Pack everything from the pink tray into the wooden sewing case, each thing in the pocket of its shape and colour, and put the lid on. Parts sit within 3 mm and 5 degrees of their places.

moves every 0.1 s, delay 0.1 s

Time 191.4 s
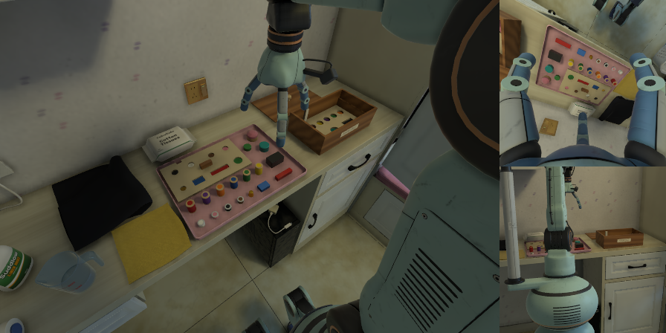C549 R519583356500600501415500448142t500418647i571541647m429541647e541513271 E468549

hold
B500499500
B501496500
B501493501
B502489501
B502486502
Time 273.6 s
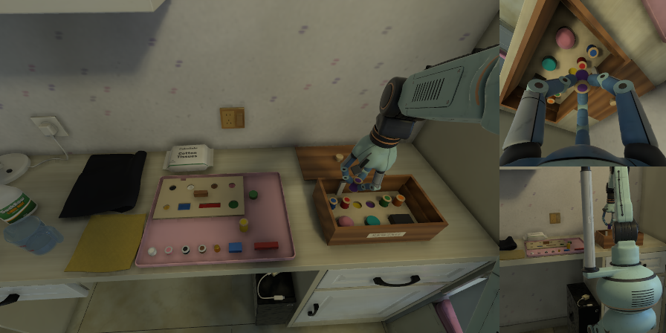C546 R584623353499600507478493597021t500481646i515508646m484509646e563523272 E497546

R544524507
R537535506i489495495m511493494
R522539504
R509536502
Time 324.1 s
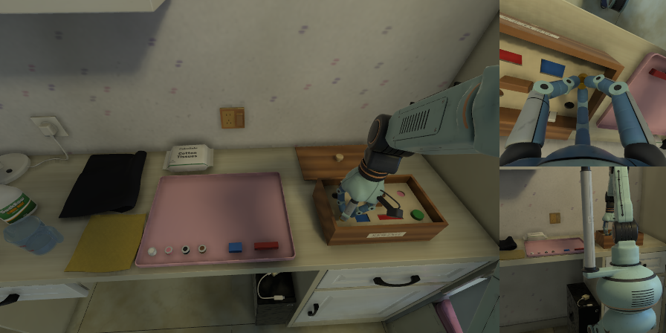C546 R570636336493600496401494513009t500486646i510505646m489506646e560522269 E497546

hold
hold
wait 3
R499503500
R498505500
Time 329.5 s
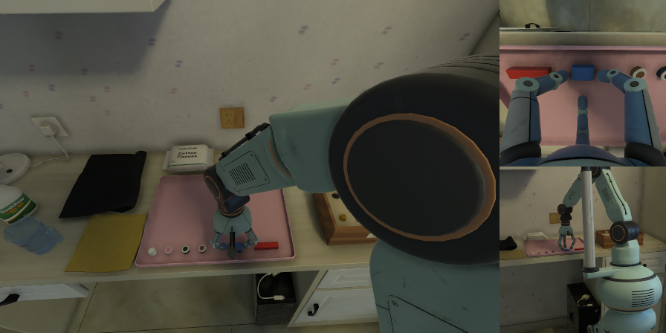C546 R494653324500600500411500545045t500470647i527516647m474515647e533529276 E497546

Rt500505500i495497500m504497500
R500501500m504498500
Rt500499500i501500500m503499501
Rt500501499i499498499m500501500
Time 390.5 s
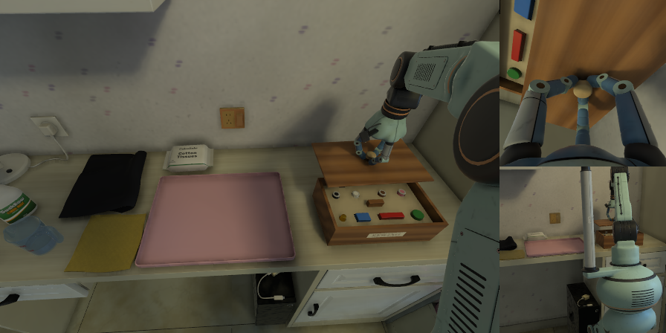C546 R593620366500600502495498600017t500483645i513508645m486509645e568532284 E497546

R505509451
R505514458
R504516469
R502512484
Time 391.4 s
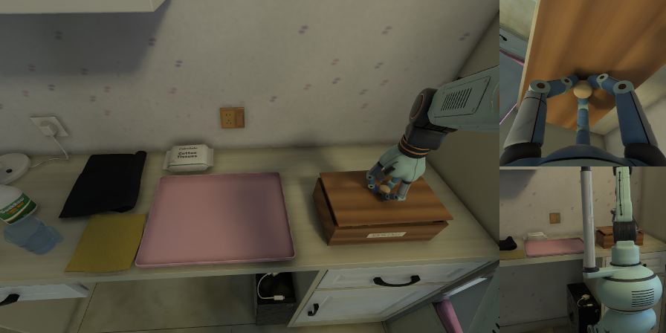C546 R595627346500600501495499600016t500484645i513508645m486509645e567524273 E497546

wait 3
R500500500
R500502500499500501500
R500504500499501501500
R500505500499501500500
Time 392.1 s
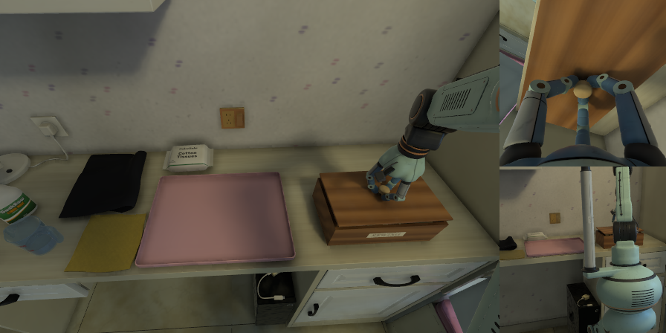C546 R595628346500600500495500600016t500484645i513508645m486509645e567525274 E497546

R500505499
R500504500
R500504500i484493491
R500505500
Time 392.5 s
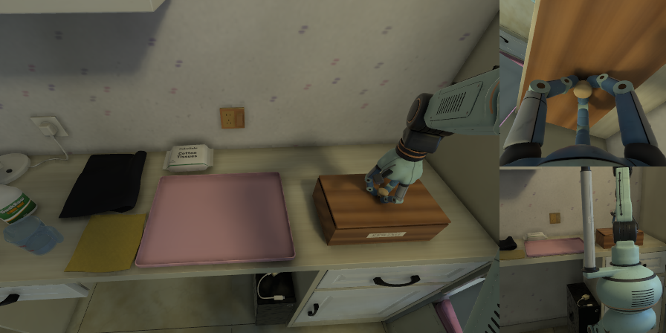C546 R595631346500600500496500600016t500484645i513508645m486509645e567526276 E497546

R500504500
hold
R500499500
hold
hold
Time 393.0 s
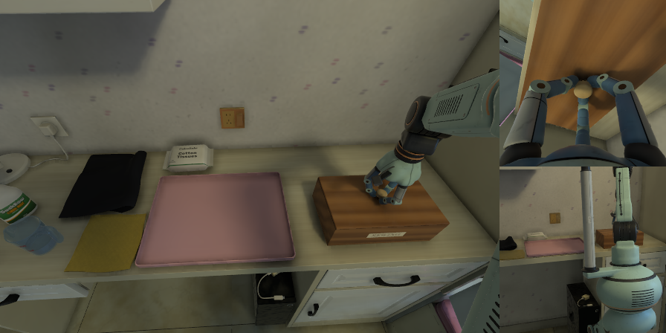C546 R595632346500600500496500600016t500484645i513509645m486509645e568526276 E497546

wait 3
R500500500t500507497i491496496m509495496
Rt500501500i499500500m501499500
Rt500498500i502501500m498501500
Rt500496500i504502500m496502500
Rt500490500i509505500m491505500
Rt500486501i513506501m488506501
Rt500487501i513507501m487506501
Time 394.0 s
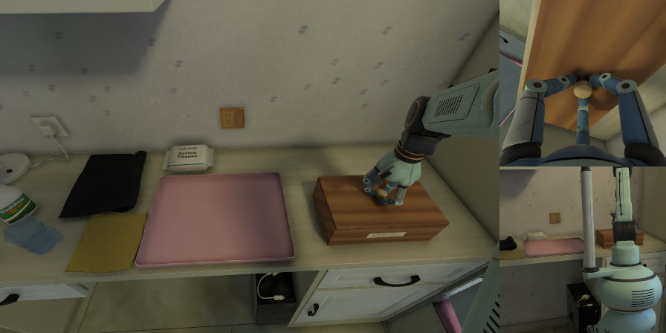C546 R595632346500600500496500600033t500475646i520513645m479513645e568526276 E497546

Rt500493501i508504501m489505501
Rt500499500i505502501m491504501
Ri500499500m499500501
Rt500506498i492495498m509495498
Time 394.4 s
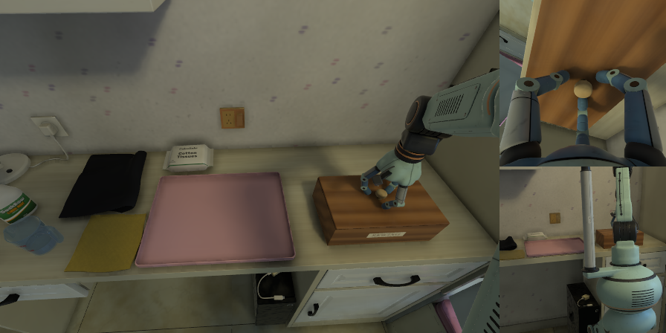C546 R595632347500600500496500600048t500469646i527516646m470517646e568526276 E497546

Rt500511497i485491495m517491495
Rt500514495i482489492m520489492
Rt500496502i505503502m496502502
R499494500i510506504
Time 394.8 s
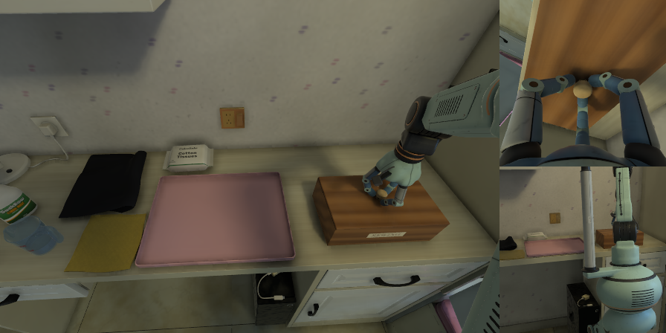C546 R595632346500600500496500600024t500479643i517509643m483509643e568526276 E497546

R499481499t500489504i512508505m488507505
R500468498t500488501i513508502m487508502
R501455497t500484500i514508500m486509500
R501451492t500487500
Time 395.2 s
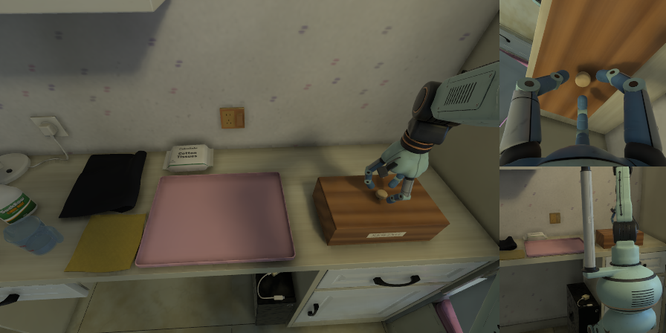C546 R595619346500600500496500600059t500463647i532518647m468519647e566523271 E497546

R501451482
R501459476m497501500
R501470474m499500500
R501484480
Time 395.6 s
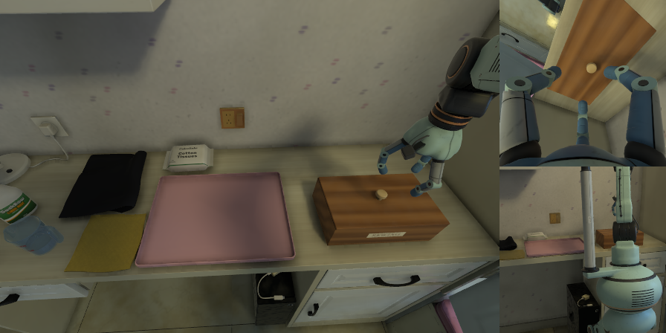C546 R595601337500600501496499600074t500455647i539522647m461522646e562517259 E497546

R500494490
hold
hold
hold
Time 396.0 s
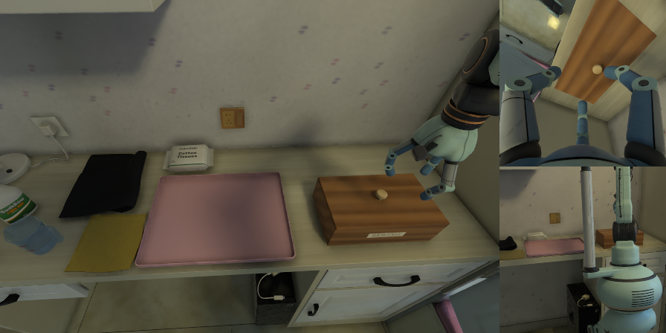C546 R595599334500600500496500600074t500455647i539522647m461522646e561517256 E497546

hold
hold
hold
hold
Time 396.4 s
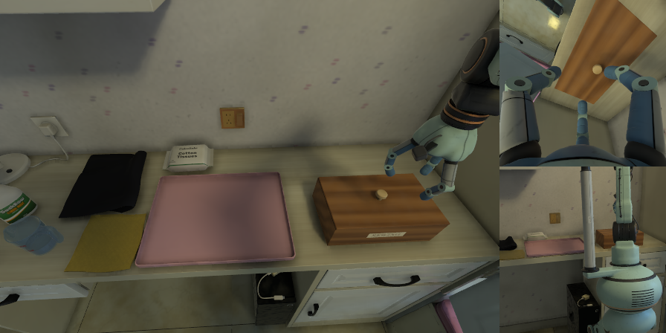C546 R595600334500600500496500600074t500455647i539522647m461522646e561517256 E497546

hold
hold
hold
hold
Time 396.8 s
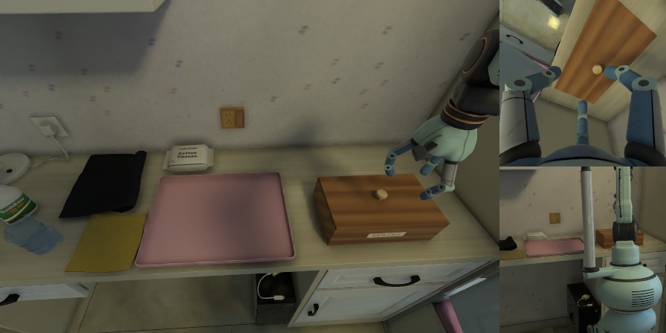C546 R595600334500600500496500600074t500455647i539522647m461522646e561517256 E497546

done
